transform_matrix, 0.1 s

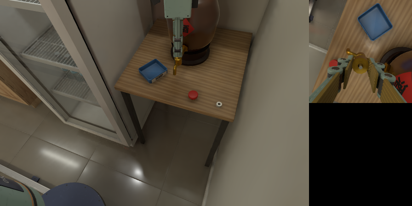R 792 -385 193, 0 0 -100, 96 28 0, 36. Base. Camera 207 -575 720, 49 28 -83, 37 -92 -9
matrix: -0.277 0.961 0.001 0.792 0.961 0.277 0.001 -0.385 0.000 0.001 -1.000 0.193; gripper: 0.036
base: 0.000 0.000 0.000

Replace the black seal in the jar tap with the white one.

matrix: -0.054 0.999 0.001 0.791 0.999 0.054 0.001 -0.384 0.000 0.001 -1.000 0.220; gripper: 0.026
